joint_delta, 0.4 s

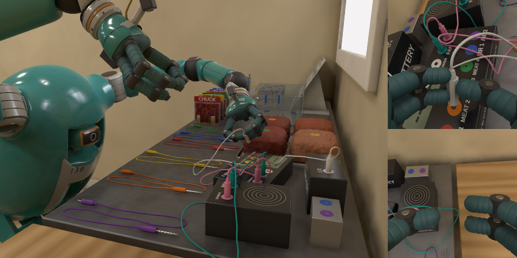R joints 143 97 -82 105 -96 72 -48, 611 -339 277, 76 1 -65, 1 -100 -1, 22, tips 0 -20 130, 12 19 131, -12 19 131. L joints 120 66 -85 90 134 -30 22, 648 13 108, 32 -80 -50, -90 -9 -43, 3, tips 0 11 129, 12 -9 130, -12 -9 130. Torso joints 351. Base. Camera 803 -780 346, -34 90 -26, 94 35 -1

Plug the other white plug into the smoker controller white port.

R499500500500500500500499t500500500i500500500m500500500 L474464469531521773642497t500481486i500516489m500517490 B500500500
